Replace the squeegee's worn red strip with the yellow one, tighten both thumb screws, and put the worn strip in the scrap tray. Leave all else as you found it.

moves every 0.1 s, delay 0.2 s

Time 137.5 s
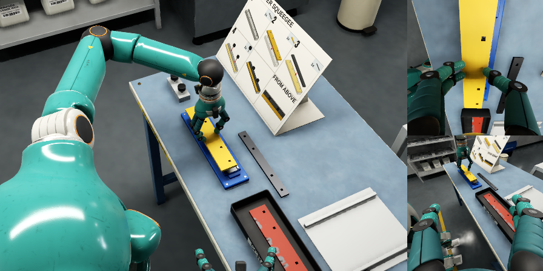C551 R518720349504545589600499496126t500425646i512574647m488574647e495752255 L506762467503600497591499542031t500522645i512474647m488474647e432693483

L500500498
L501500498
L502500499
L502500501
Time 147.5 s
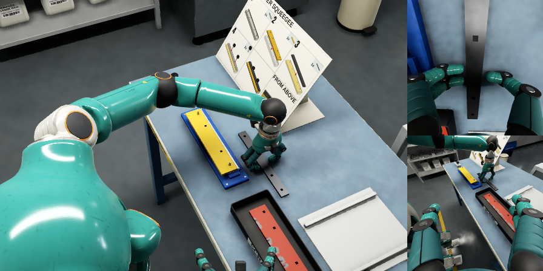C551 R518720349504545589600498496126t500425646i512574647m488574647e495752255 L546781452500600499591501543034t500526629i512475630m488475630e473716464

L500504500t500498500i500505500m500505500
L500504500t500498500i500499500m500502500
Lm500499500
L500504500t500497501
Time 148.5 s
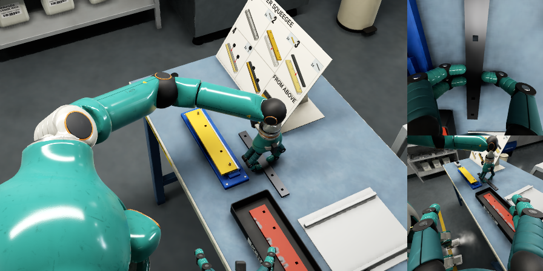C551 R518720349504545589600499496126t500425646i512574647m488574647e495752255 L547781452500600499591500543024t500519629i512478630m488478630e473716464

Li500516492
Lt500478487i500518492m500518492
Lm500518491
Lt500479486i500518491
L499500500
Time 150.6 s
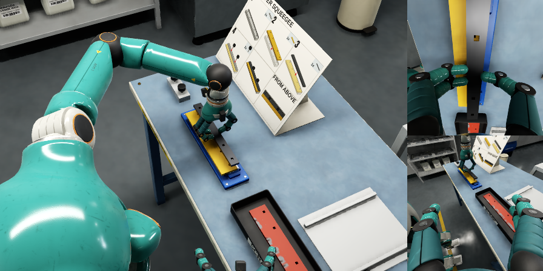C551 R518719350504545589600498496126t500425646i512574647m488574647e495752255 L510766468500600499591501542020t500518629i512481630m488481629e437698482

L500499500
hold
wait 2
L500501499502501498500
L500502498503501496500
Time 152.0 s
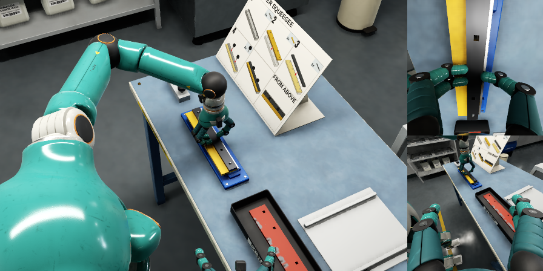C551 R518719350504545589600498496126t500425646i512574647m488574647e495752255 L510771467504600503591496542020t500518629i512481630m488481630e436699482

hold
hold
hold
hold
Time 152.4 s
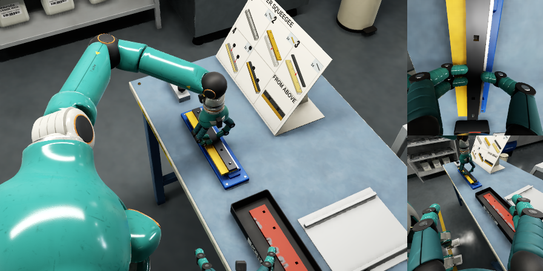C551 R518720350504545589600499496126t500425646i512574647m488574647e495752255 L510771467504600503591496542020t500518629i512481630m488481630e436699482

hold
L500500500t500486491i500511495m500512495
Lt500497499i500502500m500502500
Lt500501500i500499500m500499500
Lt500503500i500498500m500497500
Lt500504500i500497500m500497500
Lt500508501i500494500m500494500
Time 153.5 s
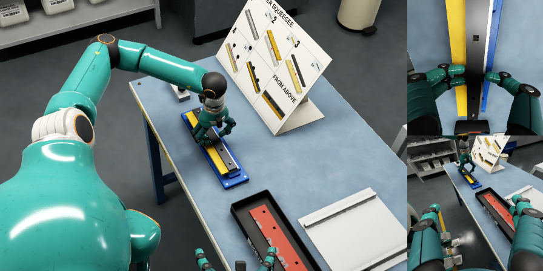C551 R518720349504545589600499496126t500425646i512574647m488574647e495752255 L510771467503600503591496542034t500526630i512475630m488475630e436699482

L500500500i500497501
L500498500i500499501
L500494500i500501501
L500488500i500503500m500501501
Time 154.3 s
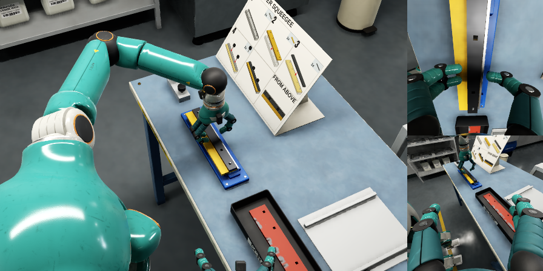C551 R518720350504545589600498496126t500425646i512574647m488574647e495752255 L510764467504600503591496542038t500527630i512472631m488472631e435695483

Lm500501500
hold
hold
Lt500501501i500499501m500499501
Lt500509508i500491508m500491508
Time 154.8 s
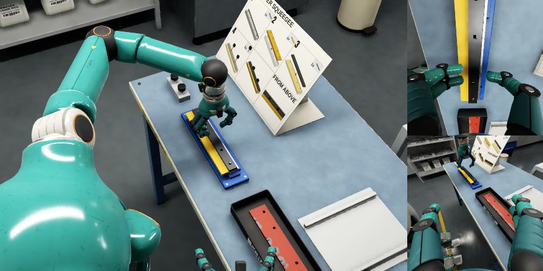C551 R518720349504545589600499496126t500425646i512574647m488574647e495752255 L510759467503600503591496542036t500527630i512473631m488474631e435693483

Lt500526516i500475516m500475516
Lt500537515i500462515m500462515
Lt500534507i500468507m500468507
Lt500523500i500482501m500482501
Lt500512498i500490498m500489498
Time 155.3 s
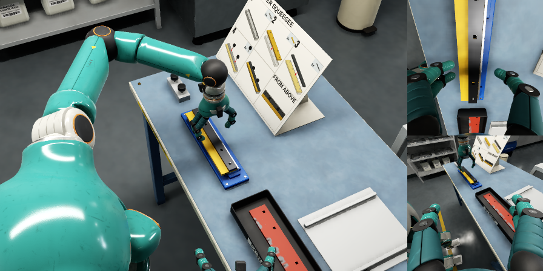C551 R518720350504545589600498496126t500425646i512574647m488574647e495752255 L510759467503600503591496542085t500551646i512448647m488449647e435693483

Li500494499m500494499
hold
L499500504t500492500i500507500m500507500
L494498514t500487500i500512500m500512500
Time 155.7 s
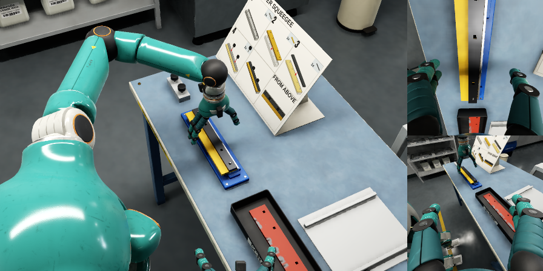C551 R518720349504545589600498496126t500425646i512574647m488574647e495752255 L510759467503600503591496542126t500574646i512428647m488427647e435693483

L488496526t500488500i500511500m500511500
L482495538499500501500t500491500i500510500m500511500
L478494545t500494500i500511500m500511500
L478493548t500495500i500511500m500511500
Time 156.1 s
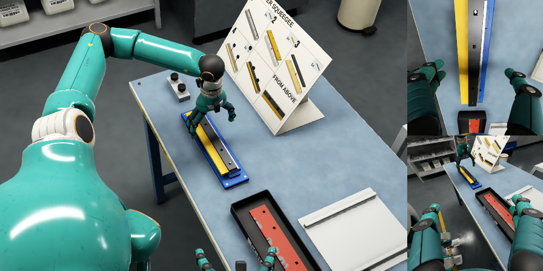C551 R518720349504545589600498496126t500425646i512574647m488574647e495752255 L506758475503600502591496542106t500562646i512439647m488439647e429687483

L478493548499499501500t500495500i500511500m500511500
L478493547t500494500i500511500m500511500
L478493548500500501500t500492500i500511500m500511500
L477494549500500501500t500492500i500511500m500512500
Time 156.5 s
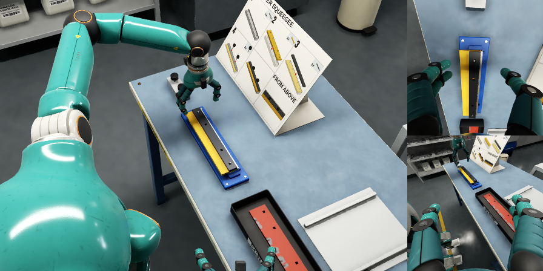C551 R518720349504545589600498496126t500425646i512574647m488574647e495752255 L496756497502600500590498543086t500555646i512452647m488452647e423679483

L479498544t500491500i500512500m500512500
L483505537500500501500t500491500i500506500m500505500
L488511526t500491500i500505500m500505500
L493514514t500490500i500504500
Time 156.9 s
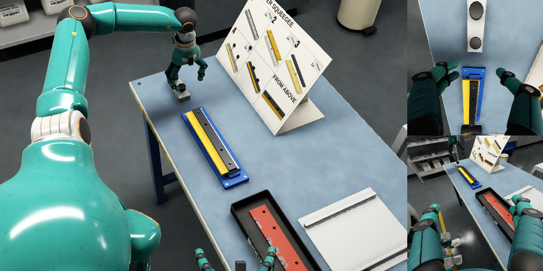C551 R518720349504545589600498496126t500425646i512574647m488574647e495752255 L486754517501600500590499543062t500545646i512465647m488466647e422679482

L497513505t500498499i500503499m500503499
Lt500486497i500513497m500513497
L500502500t500495500i500501500m500501500
Lt500485497i500510498m500510498
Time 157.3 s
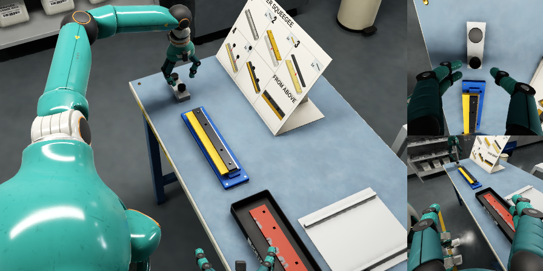C551 R518720350504545589600499496126t500425646i512574647m488574647e495752255 L483759522500600499591500542049t500536646i512470646m488470646e422682483

Lt500502501i500495501m500495501
Lt500503501
hold
L500501500
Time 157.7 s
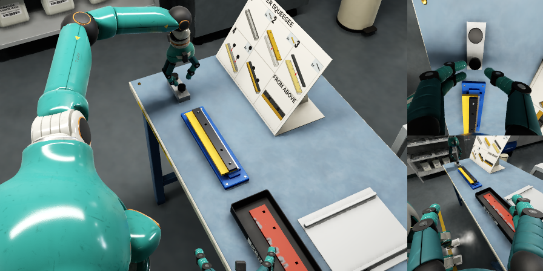C551 R518720350504545589600498496126t500425646i512574647m488574647e495752255 L483760522500600500591500543035t500527645i512475646m488475646e422682483

L501506500
L501511500
L501513500
L501514500
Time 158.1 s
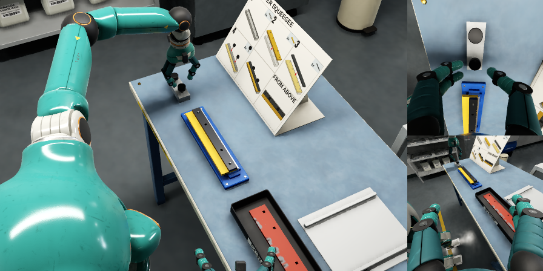C551 R518720349504545589600498496126t500425646i512574647m488574647e495752255 L483761522500600500590500543043t500530646i512470646m488470646e423684483

L501512500500500501500
L500509500
L500507500
L500505500
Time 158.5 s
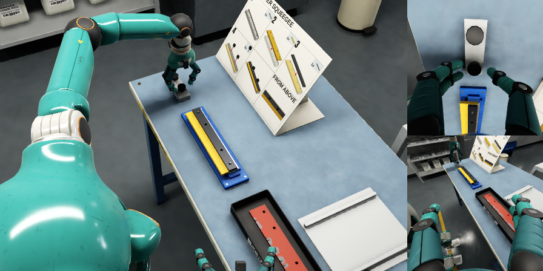C551 R518720349504545589600498496126t500425646i512574647m488574647e495752255 L484767522499600500590501543043t500531646i512470646m488470646e424688483

hold
hold
hold
Lt500495500i500505500m500505500
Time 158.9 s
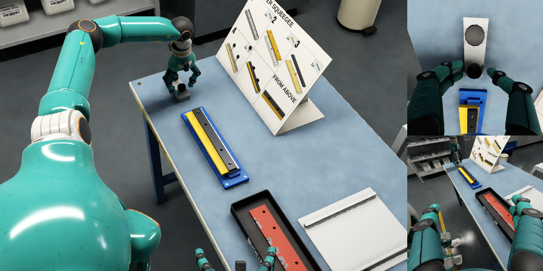C551 R518720349504545589600498496126t500425646i512574647m488574647e495752255 L484769522499600500590501543043t500531646i512470646m488470646e424689483

hold
Lt500495500i500505500
Lt500495500i500505500m500504500
Lt500495500i500505500m500504500
Lt500495500i500505500m500504500
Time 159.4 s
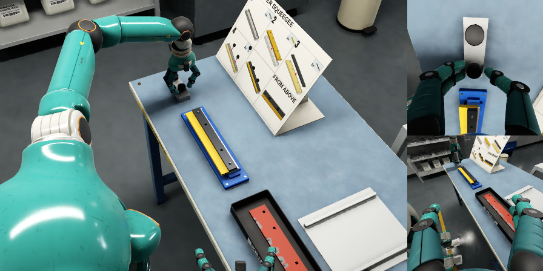C551 R518720349504545589600498496126t500425646i512574647m488574647e495752255 L484769522499600500590501543032t500525646i512476646m488475646e424688483

Lt500495500i500505500m500504500
Lt500495500i500505500m500504500
Lt500497500i500501500m500504500
Lt500500499i500499500m500504500
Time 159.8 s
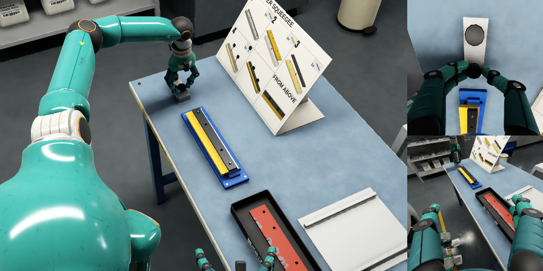C551 R518720349504545589600498496126t500425646i512574647m488574647e495752255 L484769522499600500590501543022t500520646i512481647m488480646e424688483

Lt500494498i500505499m500503499
Lt500486495i500511497m500508497
Lt500485494i500512496m500509496
Lm500510497
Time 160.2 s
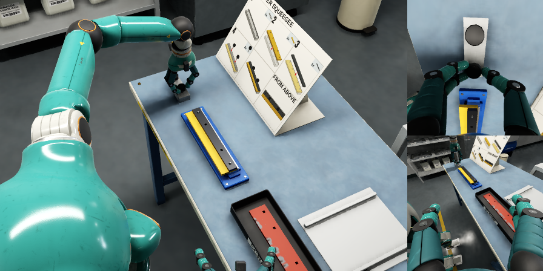C551 R518720350504545589600499496126t500425646i512574647m488574647e495752255 L484769522499600500590501543019t500518645i512482647m488481646e424688483

Li500512496
Lt500487495
hold
L500499500500503500500
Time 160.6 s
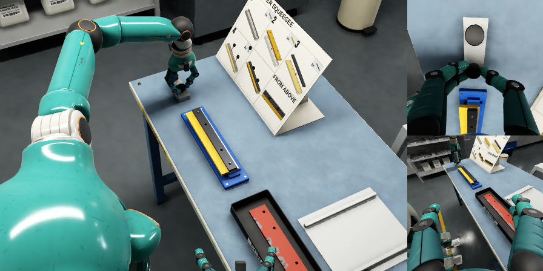C551 R518720349504545589600498496126t500425646i512574647m488574647e495752255 L484769522499600500590501543018t500517645i512482647m488482646e424688483

L500497500500510500500
L500494500500516500500
L500491500500518500500
L500489500500518500500
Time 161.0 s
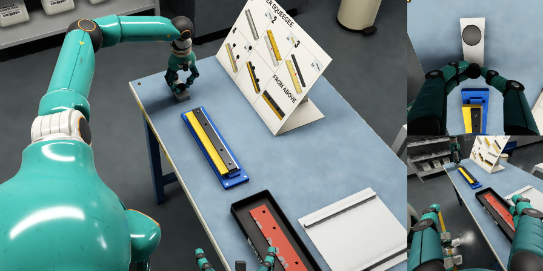C551 R518720350504545589600498496126t500425646i512574647m488574647e495752255 L484767522499600500595501530018t500517645i512482647m488482646e424688483

L500488500500518500500
L501482498499509500500
L502469495500486500500
L507465486501466500500
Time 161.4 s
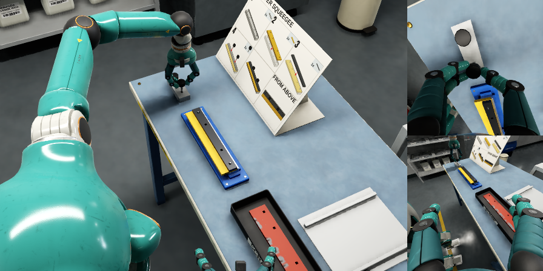C551 R518720350504545589600498496126t500425646i512574647m488574647e495752255 L484763522500600500600500507018t500517645i512482647m488482646e423685483

L514477470500458500500t500486495m500511496
L520491458500457499500t500484494i500514495m500512496
L522497453500456499500t500483493i500516494m500514495
L522499453500456500500t500482492
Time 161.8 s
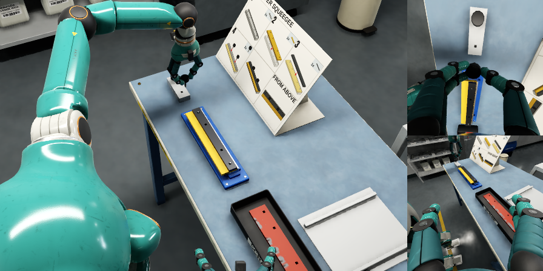C551 R518720349504545589600499496126t500425646i512574647m488574647e495752255 L490751510500600500579500561018t500517645i512482647m488482646e422676482

L522501452500455500500
L522501452500455499500
L522501452500455499500
L522500452499456500500
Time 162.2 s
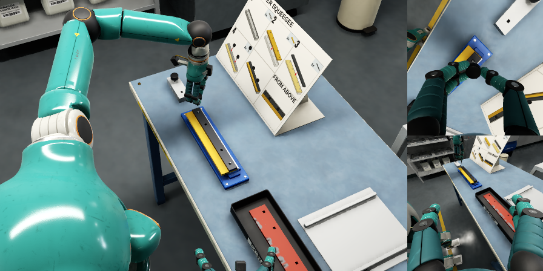C551 R518720350504545589600499496126t500425646i512574647m488574647e495752255 L498751491500600500532500595018t500517645i512482647m488482646e424679483

L521500454499457500500
L520500457500460499500
L517501462500464499500
L514502469500470500500
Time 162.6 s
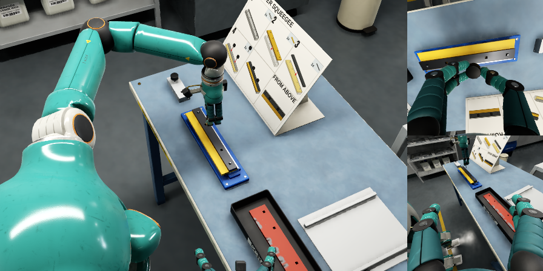C551 R518720350504545589600498496126t500425646i512574647m488574647e495752255 L508751471500600500468500595018t500517645i512482647m488482646e433687483

L512504475500476500500
L508507481499481500500
L504509490499486500500t500484493
L502508496500491499500t500488496i500512496m500510497
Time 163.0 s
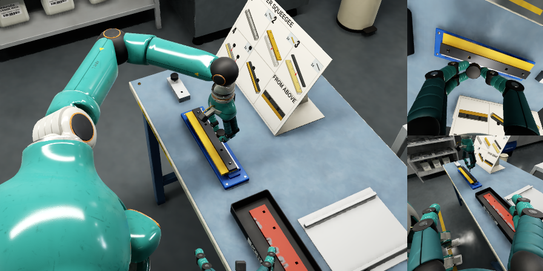C551 R518720349504545589600498496126t500425646i512574647m488574647e495752255 L514752457500600500430500571018t500517645i512482647m488482646e443696481

hold
L500502499m500510496
Lt500487495
L500500500
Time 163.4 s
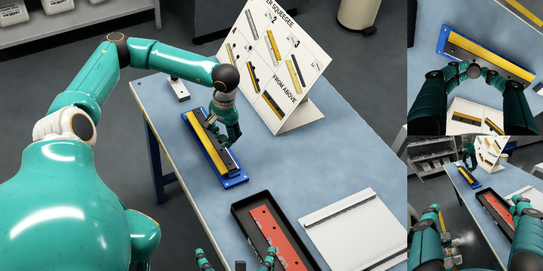C551 R518720350504545589600498496126t500425646i512574647m488574647e495752255 L515755456501600500424501565018t500517646i512482647m488482646e444697481

hold
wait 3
L500502500500500501500
L499504499
L499505499
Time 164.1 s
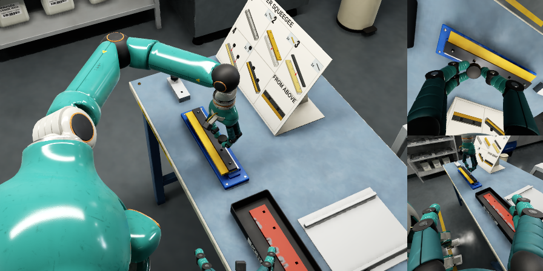C551 R518720349504545589600498496126t500425646i512574647m488574647e495752255 L515755456500600500424501565018t500517646i512482647m488482646e444697481

L499505500501500500500
L500505500
L500506500
L500506500
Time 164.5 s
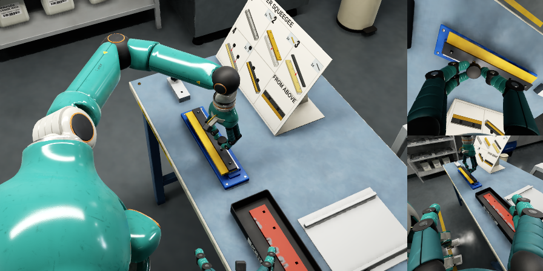C551 R518720350504545589600498496126t500425646i512574647m488574647e495752255 L514757456500600500424500565018t500517646i512482647m488482646e444698481

L500506500
L500505500
L500505500
L500505500
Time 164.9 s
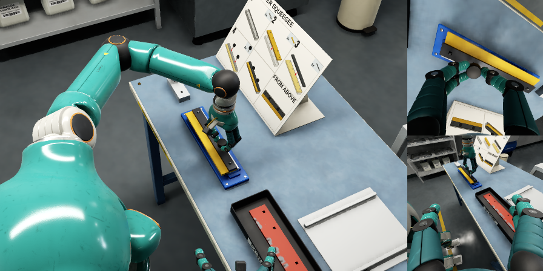C551 R518720349504545589600498496126t500425646i512574647m488574647e495752255 L515760456500600500424500565018t500517646i512482647m488482646e444700481

L500506500
L500506500
L500506500
L500506500t500486494
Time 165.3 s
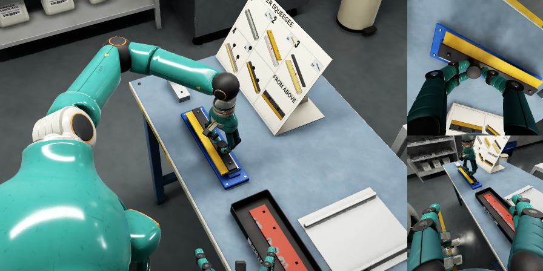C551 R518720349504545589600498496126t500425646i512574647m488574647e495752255 L515762456500600500424500565018t500517646i512482647m488482646e444701481

L500500500t500483493i500513495m500511496
hold
L500500500
hold
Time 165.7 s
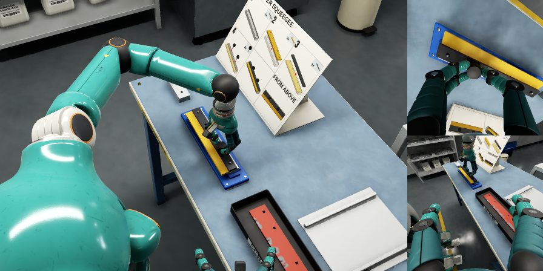C551 R518720349504545589600499496126t500425646i512574647m488574647e495752255 L515762456500600500424500565018t500518646i512483646m488483646e444701481

hold
hold
L500500500500523500500t500486495i500510497m500508498
L500500500500546500500t500489496i500509497m500506498
L500500501500554501500t500490496i500508497
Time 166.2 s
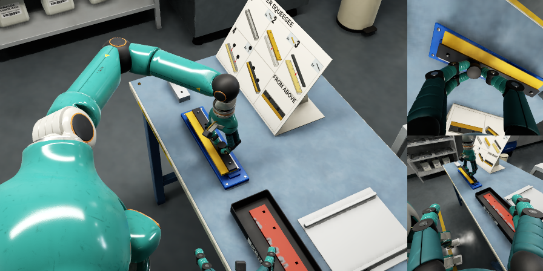C551 R518720350504545589600498496126t500425646i512574647m488574647e495752255 L515762456500600500427500569018t500518646i512483646m488483646e444701481

L500500501500555501500t500490497i500507498
L500500500500554501500t500490496i500508497
L500500500500554501500t500489496i500509497m500507498
L499500500499555501500t500488496i500510497m500508498
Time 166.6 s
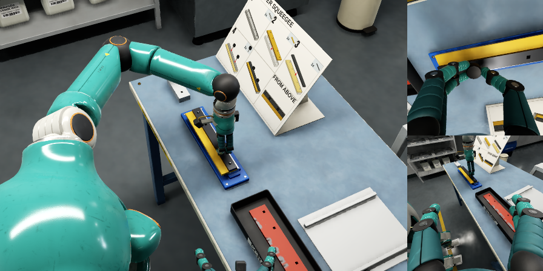C551 R518720349504545589600499496126t500425646i512574647m488574647e495752255 L515762456500600501500499600019t500518646i512482646m488482646e444699481

L499500501499554500500m500507498
L499500501500554500500i500509497
L499500501500555501500
L499501501500555501500
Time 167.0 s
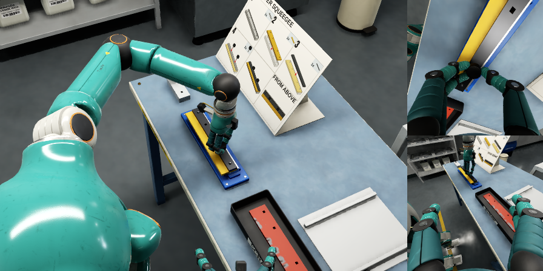C551 R518720349504545589600499496126t500425646i512574647m488574647e495752255 L515762456501600500574500568018t500518646i512483646m488482646e444698481

L499501501500554500500
L499500501500554500500
L499500501500554501500
L499501501500555501500
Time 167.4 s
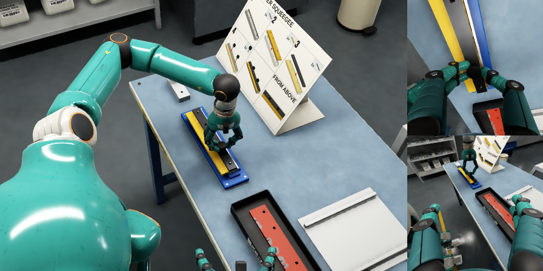C551 R518720349504545589600498496126t500425646i512574647m488574647e495752255 L515762455501600500600499491018t500518646i512483646m488482646e445697481

L499501502500555500500
L499500502500554500500
L499500502500554501500
L499501502500554501500
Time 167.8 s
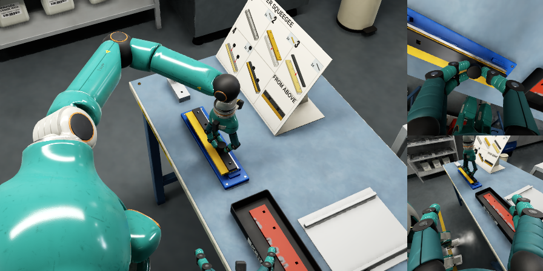C551 R518720349504545589600498496126t500425646i512574647m488574647e495752255 L515762455501600499560499420018t500518646i512483646m488482646e445696481

L499501502500554500500
L499500502500554500500
L500500502500555500500
L500500502500554500500
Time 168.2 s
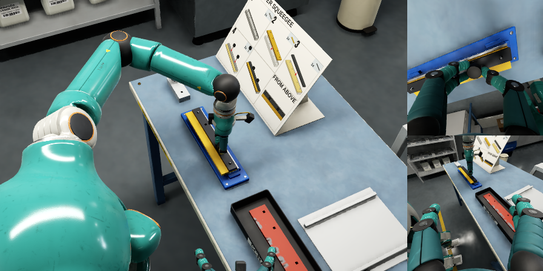C551 R518720349504545589600498496126t500425646i512574647m488574647e495752255 L515762455500600499481499402018t500518646i512483646m488483646e445695481

L500500502500554500500
L500501502500554500500
L500501502500554500500
L500500501500555500500
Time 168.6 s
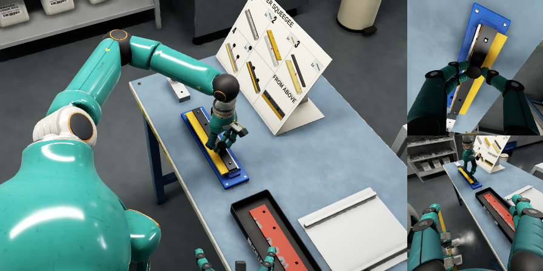C551 R518720349504545589600498496126t500425646i512574647m488574647e495752255 L515762455500600499421499439018t500518646i512483646m488482646e445695481

L500500501500551501500
L500500501500532500500
L500500501500511500500t500490496i500507498m500505498
Lt500492497i500506499m500504499
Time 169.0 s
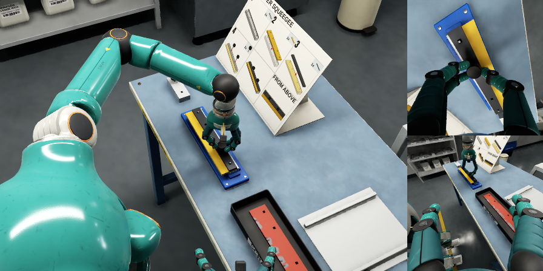C551 R518720350504545589600499496126t500425646i512574647m488574647e495752255 L515763455499600500402499520018t500518646i512482646m488482646e445694481

hold
Lt500494498i500505499m500503499
L500501500500499500500t500498499i500502499m500501499
L500501500500498500500t500501500i500499500m500499500
L500501500500496500500t500502500i500498500m500498500
